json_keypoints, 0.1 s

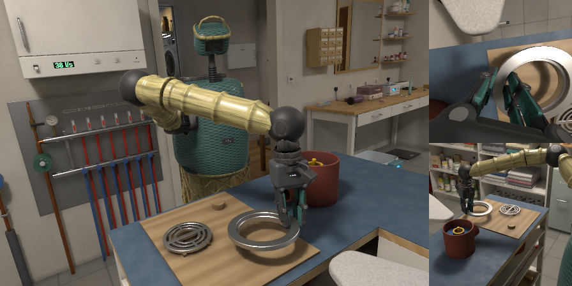R 901 -107 82, 6 2 -100, -20 -98 -3, 25. Camera 1431 -457 465, -92 29 -28, 32 94 -8
{"arm": {"points": [893.3, -109.5, 201.5, 905.2, -85.0, 82.5, 896.1, -129.2, 81.0]}}

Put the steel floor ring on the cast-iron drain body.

{"arm": {"points": [871.5, -96.0, 249.6, 894.5, -83.3, 132.1, 891.1, -103.5, 131.0]}}
